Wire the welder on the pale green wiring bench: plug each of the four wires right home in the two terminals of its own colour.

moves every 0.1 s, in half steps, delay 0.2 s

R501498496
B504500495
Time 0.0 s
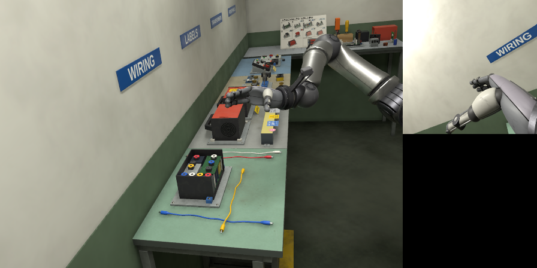C523 R521567447450500413416476548081t513490603i518589604m503590605r489590602e598559536

B514501483
B528501467
R493504497 B542501453
B552500441
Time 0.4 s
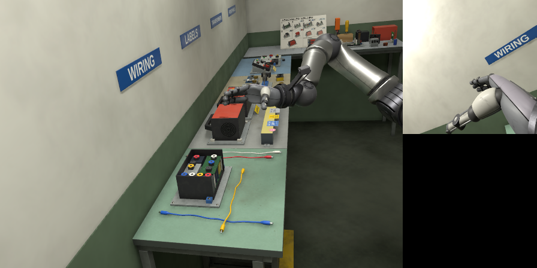C523 R517566453446500416418476552081t513490603i518589604m503590605r489590602e596559538

B558500433
B560500430
R502498501 B558500432
B553500438
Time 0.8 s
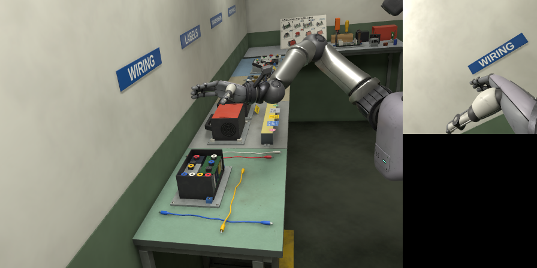C523 R492567478431500427429476567081t513490603i518589604m503590605r489590602e588559547

B544500448
B533501461
B519501477
hold
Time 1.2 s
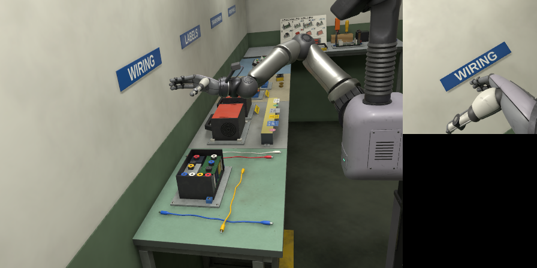C523 R477567503421500439441477577081t513490603i518589604m503590605r489590602e583559556

hold
hold
hold
hold
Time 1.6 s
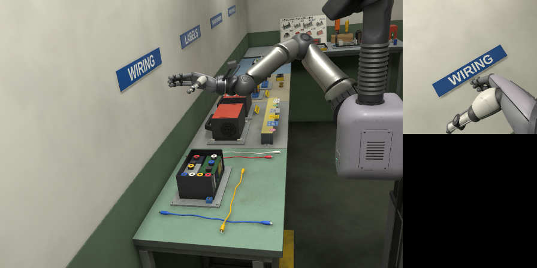C523 R478566505420500440442476578081t513490603i518589604m503590605r489590602e583559556

hold
hold
hold
hold
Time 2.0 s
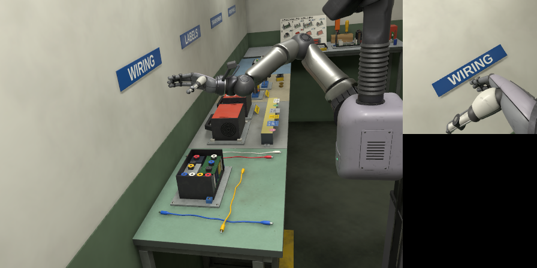C523 R477567505420500440442476578081t513490603i518589604m503590605r489590602e583559556

Ri499500500m500489500r500496501
Ri497500500m500467492r500476499
Ri496500500m501452473r501449481
Ri496500500m502460461r502450459
Rm502479466r503471459
